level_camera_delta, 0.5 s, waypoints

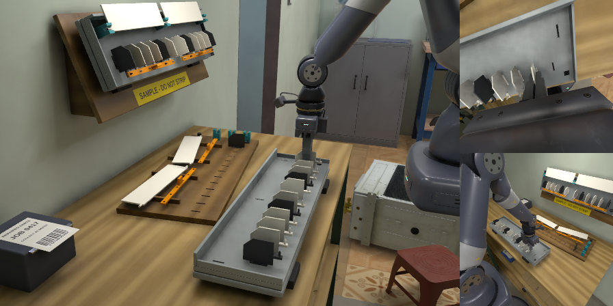R 200 391 1032, 1 100 0, 33 0 94, 1. Base. Camera 467, 1 34 94, 100 -2 0

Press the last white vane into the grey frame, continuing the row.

R500513499500500500499 B500500500
